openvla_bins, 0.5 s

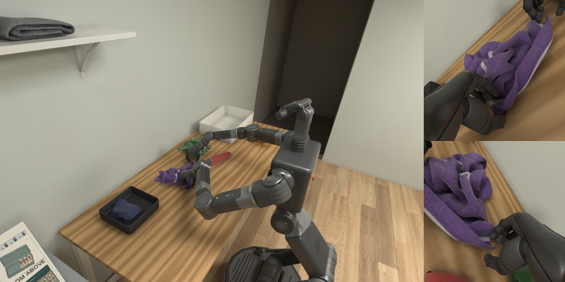R -133 144 1770, -8 86 50, -98 1 -17, 29, tips 15 25 124, 21 69 125, 4 69 125, -13 69 122, -28 71 109. L -143 270 1554, -7 86 51, 83 34 -44, 37, tips 15 -21 125, 21 -73 126, 4 -73 125, -13 -74 122, -28 -76 109. Base. Camera 1052, 5 -86 -50

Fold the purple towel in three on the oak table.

128 138 133 128 128 128 76 128 128 128 128 128 128 128 128 128 128 128 128 128 128 128 128 137 133 128 128 128 99 128 128 128 128 128 128 128 128 128 128 128 128 128 128 128 128 128 128
